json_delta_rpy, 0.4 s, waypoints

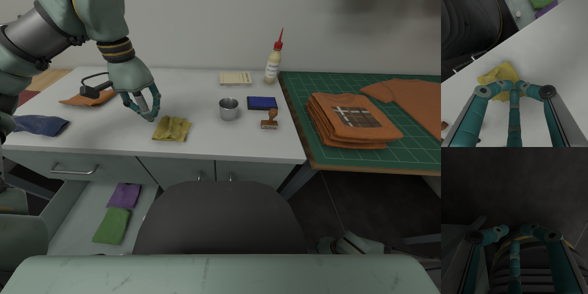R 132 -419 -21, 0 0 -100, -87 50 0, 24, tips 0 -20 147, 18 10 146, -17 10 147. L 431 200 489, -1 -2 -100, 7 100 -2, 6, tips 0 11 146, 10 -5 146, -10 -5 147. Base. Head 0 52. Camera 99 -1 762, 62 0 -79, 0 -100 0

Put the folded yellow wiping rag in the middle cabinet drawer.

{"right": {"rotation": {"roll": -0.1, "pitch": 0.0, "yaw": 0.0}, "thumb": {"thumb_x": 0.0, "thumb_y": 0.2, "thumb_z": 0.0}, "index": {"index_x": 0.5, "index_y": 0.7, "index_z": 0.5}, "middle": {"middle_x": 0.1, "middle_y": 0.0, "middle_z": 0.0}}, "left": {"position": {"x": 8.2, "y": -13.3, "z": -10.7}, "rotation": {"roll": 0.1, "pitch": 0.1, "yaw": 1.0}, "thumb": {"thumb_x": 0.0, "thumb_y": 0.2, "thumb_z": 0.1}, "index": {"index_x": 0.3, "index_y": -0.1, "index_z": 0.1}, "middle": {"middle_x": 0.2, "middle_y": 0.0, "middle_z": 0.4}}}
